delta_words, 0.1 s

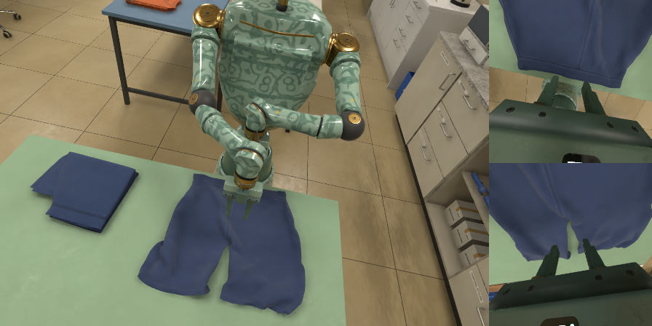R 89 795 505, -6 95 -29, 99 2 -14, 45. L 125 795 720, -1 98 -17, -99 1 15, 45. Base. Camera 1756, 10 74 67, 99 -14 0

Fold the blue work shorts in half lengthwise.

R down 20 near 1 L down 20 near 1 tipaway 0 B500500500
